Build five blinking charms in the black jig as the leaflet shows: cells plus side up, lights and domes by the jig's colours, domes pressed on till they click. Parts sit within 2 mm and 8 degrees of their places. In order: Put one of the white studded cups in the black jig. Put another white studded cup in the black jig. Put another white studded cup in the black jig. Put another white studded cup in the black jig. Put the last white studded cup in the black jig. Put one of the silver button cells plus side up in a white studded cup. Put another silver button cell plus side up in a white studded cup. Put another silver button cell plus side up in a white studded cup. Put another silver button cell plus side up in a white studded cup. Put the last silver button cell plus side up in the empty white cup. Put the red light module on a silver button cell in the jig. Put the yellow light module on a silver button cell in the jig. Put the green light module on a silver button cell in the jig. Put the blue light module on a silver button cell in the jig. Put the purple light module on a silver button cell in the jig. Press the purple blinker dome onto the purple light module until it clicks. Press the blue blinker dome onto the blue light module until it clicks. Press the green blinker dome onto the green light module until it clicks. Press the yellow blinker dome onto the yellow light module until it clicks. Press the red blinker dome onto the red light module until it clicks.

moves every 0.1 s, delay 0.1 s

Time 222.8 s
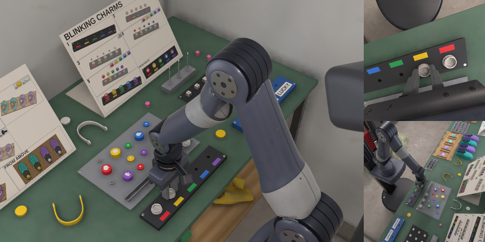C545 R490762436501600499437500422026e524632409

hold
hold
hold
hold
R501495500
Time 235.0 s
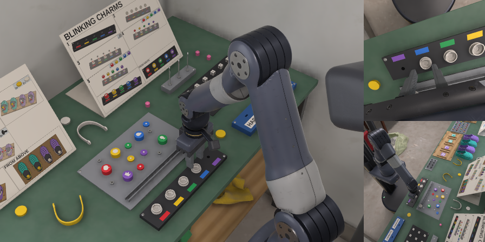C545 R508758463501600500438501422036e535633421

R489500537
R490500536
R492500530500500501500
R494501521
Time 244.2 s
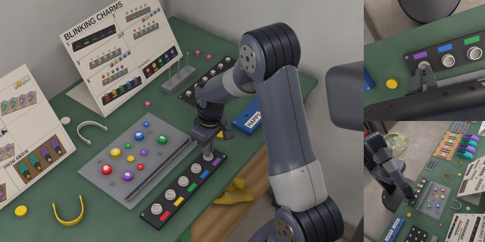C545 R518759471501600500437501422010e541633425

R500502500
R501505500
R501505500
R501504499500500500508
hold
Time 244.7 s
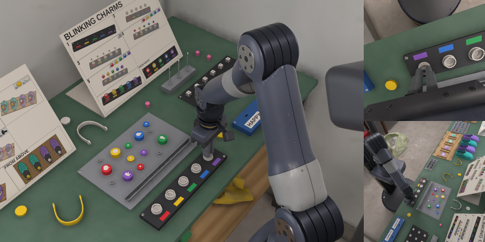C545 R518761471501600500437501422010e540634426

hold
R500499500
hold
hold
hold
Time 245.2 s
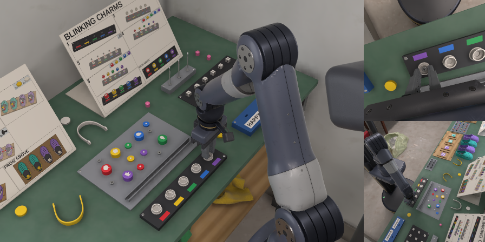C545 R518761471501600500437501422018e540634426

R501497500
R499493501
R490491506
R479491512
R469495518
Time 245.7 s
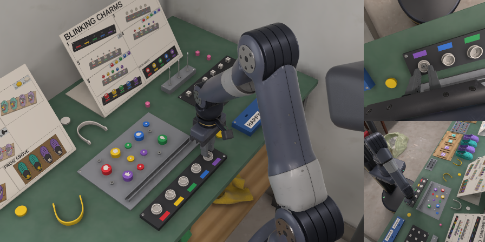C545 R517759472501600500437501422018e540634426

R463498522
R460500524
R460500524
R460500524
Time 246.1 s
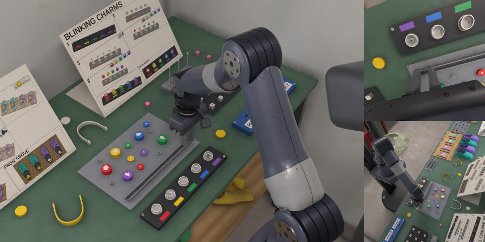C545 R501757481502600500437501422018e532640430

R460499524
R460499524
R462500523
R470504518
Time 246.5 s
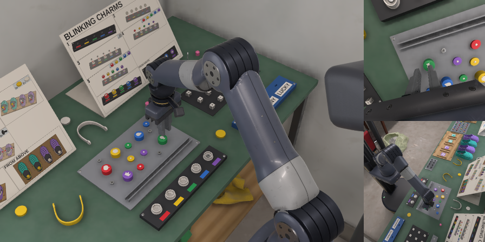C545 R484757492502600500437501422018e523651436

R480507513
R490505506
hold
hold
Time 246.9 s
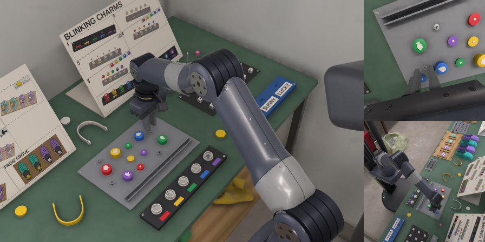C545 R474760498502600499437501422018e517660439

hold
R500507501
R500514501
R500514501
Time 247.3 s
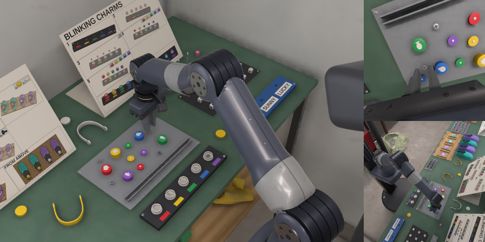C545 R474761498501600500437501422018e517660440

R501508500
R501504499
R501501499
hold
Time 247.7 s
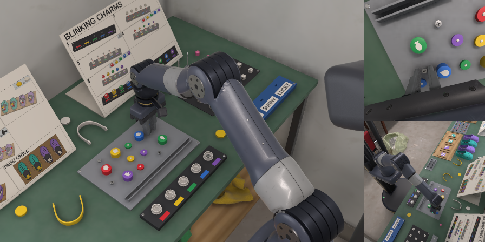C545 R474765499501600500437501422018e516663441

R501499499500499500490
hold
R500499500
R500499500
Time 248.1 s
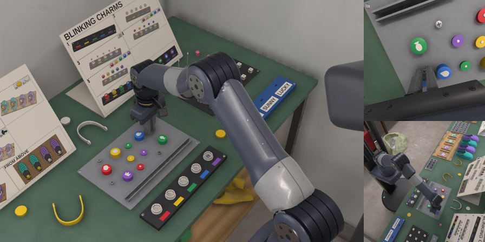C545 R474765499501600500438501422011e516663441

hold
R501499499500501500497
R501499499500501500497
R501499500500500500497
R501499500500499500497
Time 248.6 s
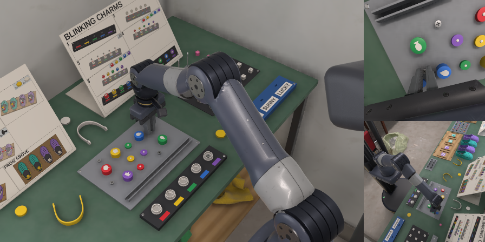C545 R474765499501600500437501422011e516663441

R501500499500500500497
R500498499500500501497
R500488500500500501497
R502480498500500500497
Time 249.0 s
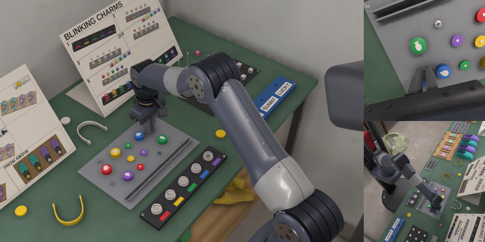C545 R474765499501600500437500422011e516663441

R509480491500500500497
R517486482500500500497
R525492473500500500497
R530497467500500500497
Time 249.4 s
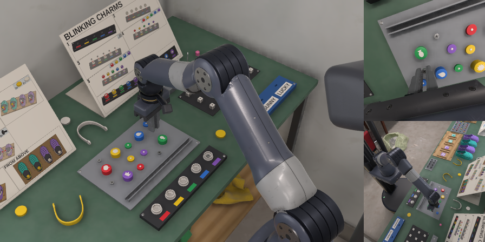C545 R478758493501600500437500422011e520655437

R533499464500500500497
R533499464500500500497
R533499465500500500497
R533499465499500500497
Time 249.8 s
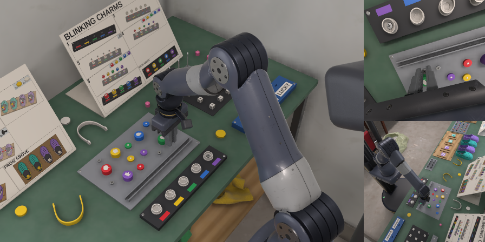C545 R492758478500600500438500422011e527642429

R533499464499500499497
R531500466
R525502473
R518504481500500500500
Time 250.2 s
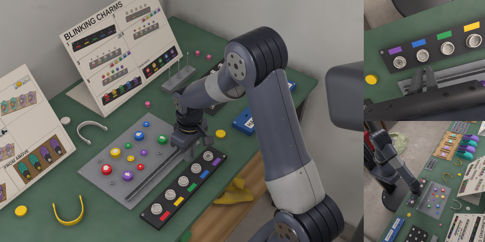C545 R506758463501600500438500422011e534633421

R510503490
R504501496500500500497
R500499500500500500497
R500499500500500500497
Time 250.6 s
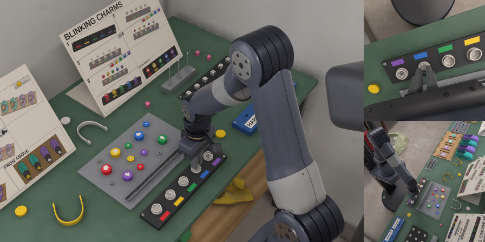C545 R509759459501600500438500422011e536631419

R500500500500500500497
R500500500500500500497
R500500501500500500497
R500500501500500500497
hold
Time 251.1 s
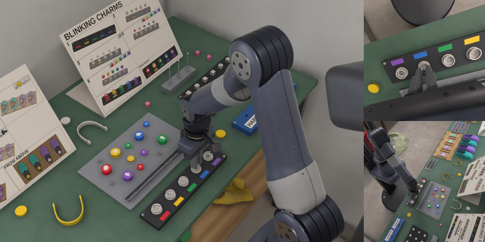C545 R509759459501600500438500422011e536631419

hold
R501500499500500500497
R501500499500500500497
R501501499500500500497
R501504499500500500497
R501505499500500500497
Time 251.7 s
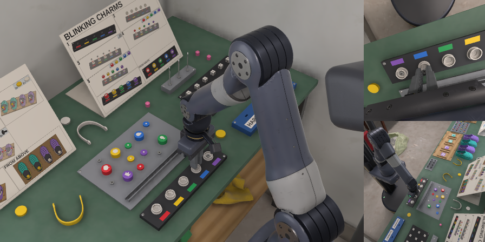C545 R509759459501600500438500422011e535632419

R501504500
R501502500500500500510
R501501500500500500508
hold
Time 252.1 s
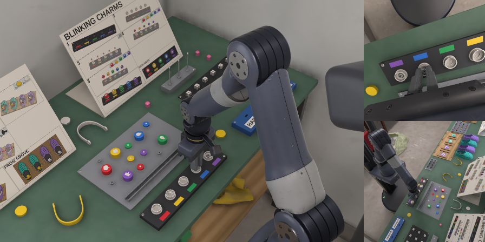C545 R509761459501600500438500422016e535633421

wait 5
R501499499
hold
hold
hold
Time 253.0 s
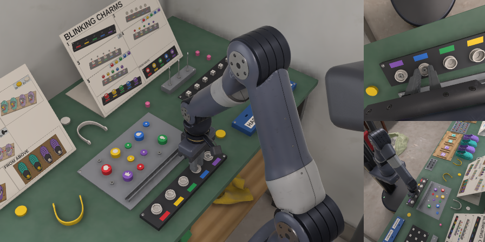C545 R509761459501600500438500422019e535633421

R500496500
R498493501
R490491506
R479492513
R469495519
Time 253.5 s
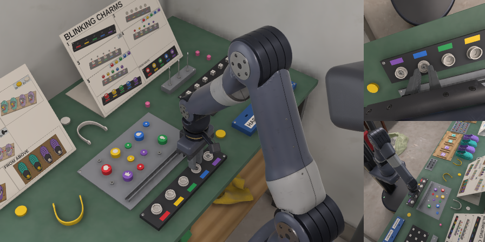C545 R507759460501600500438500422019e535632420

R462498522
R459500524
R460500524
R469504518
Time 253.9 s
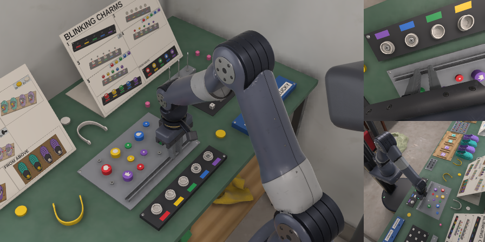C545 R492758470502600499438501422019e527638424

R479507512
R490505506
hold
hold
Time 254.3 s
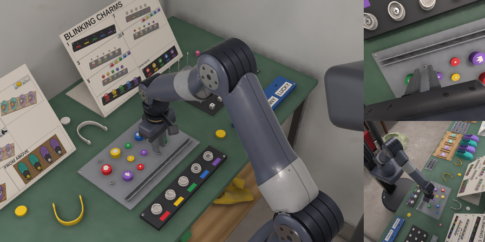C545 R481760476502600499438501422019e521645428

hold
R501507500
R501514500
R501514500
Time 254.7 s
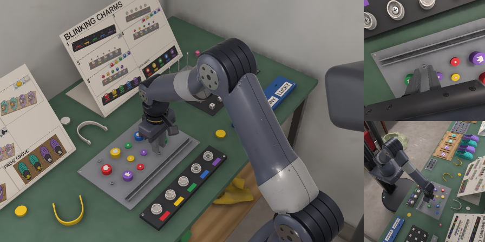C545 R481761476501600500438500422019e521645428

R501509500
hold
hold
R501499499500500501490
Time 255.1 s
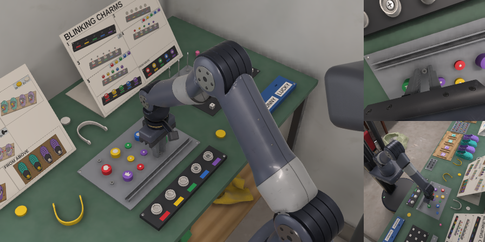C545 R482766476501600499438500422019e520648430

hold
hold
R500499500
R500499500500500500497
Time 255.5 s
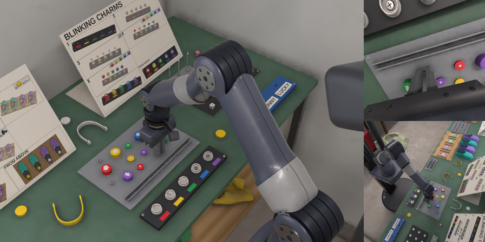C545 R482766476500600499438500422011e520648430

R501499500500500500497
hold
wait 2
R500489499
R502479497
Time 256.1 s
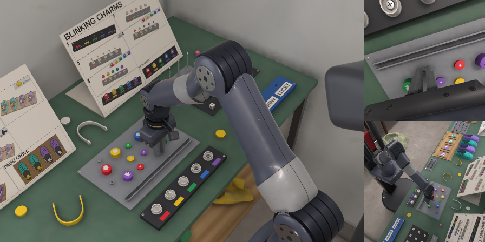C545 R482765476501600499438500422010e520648430

R508480489
R514487479
R521493468
R526497461
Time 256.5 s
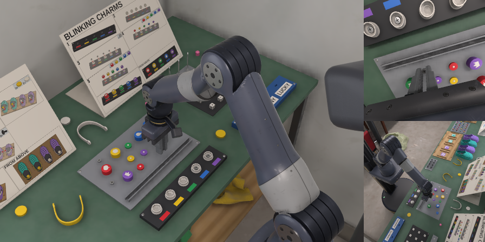C545 R484758471500600500438500422010e524641425

R528499458
R526500459
R522502466
R516503477
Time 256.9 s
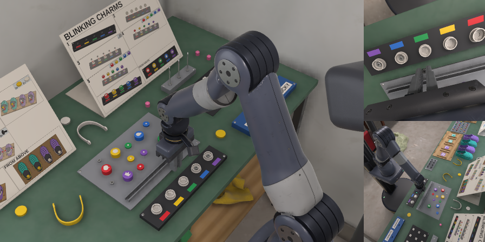C545 R495758454500600500438500422010e530632416

R508503488
R503501496
hold
hold
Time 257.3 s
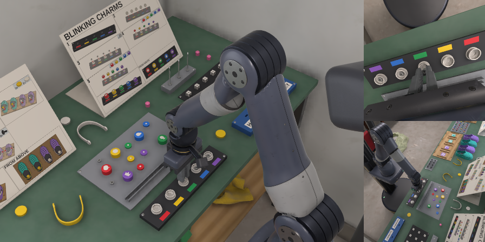C545 R499759447500600500438500422010e531630413

R501503500
R501505500
R501505500
R501504500500500500508
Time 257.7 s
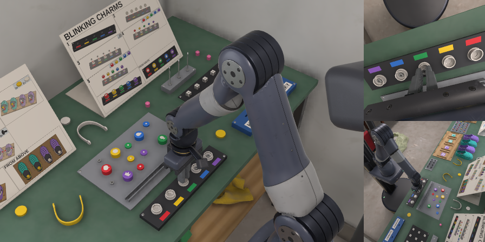C545 R500761447500600499438500422010e530631414

hold
hold
hold
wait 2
R500496499
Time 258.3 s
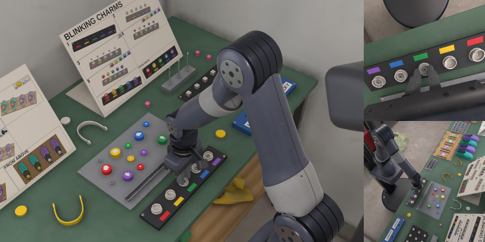C545 R500761447501600499438500422018e530631415

R498493500
R488491504
R476491508
R464495512
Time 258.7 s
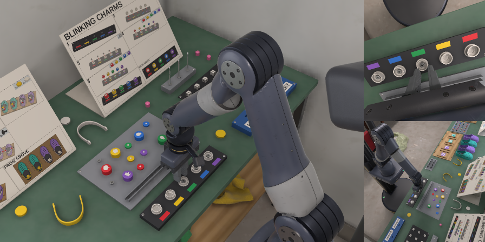C545 R496758449501600499438500422018e530631414

R456499514
R452500515
R453499515
R454499515
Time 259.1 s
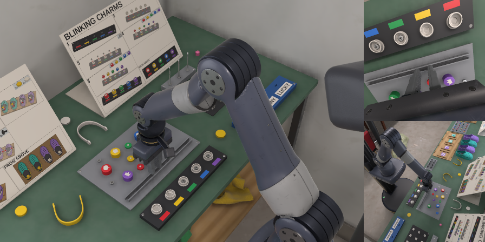C545 R477758455501600499438500422018e521637416

R454500515
R454500515
R453499516
R453499515
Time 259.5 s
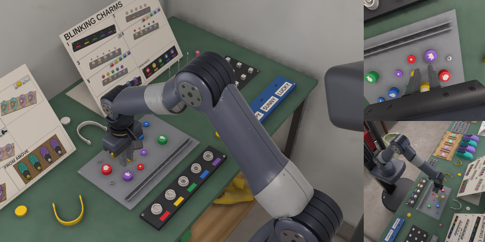C545 R456757462501600499437500422018e510647420

R456500515
R465504512
R476507508
R489505504
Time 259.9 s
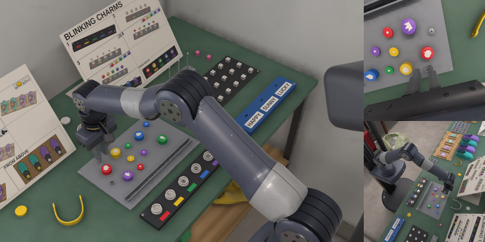C545 R439759468501600499437500422018e500662423

R497501501
hold
hold
R501507500
R501514501
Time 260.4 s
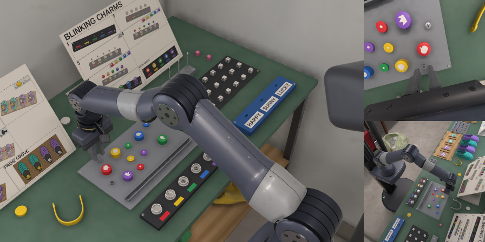C545 R436760468501600499437500422018e498665424

R501514501
R501508500
hold
hold
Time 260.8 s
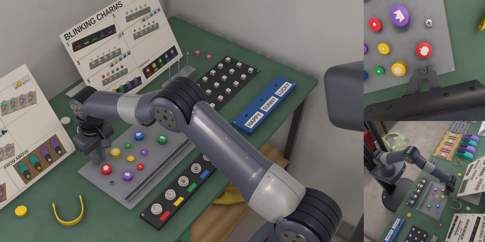C545 R436765469501600499437500422018e497668425

R501500500500500500490
hold
hold
hold
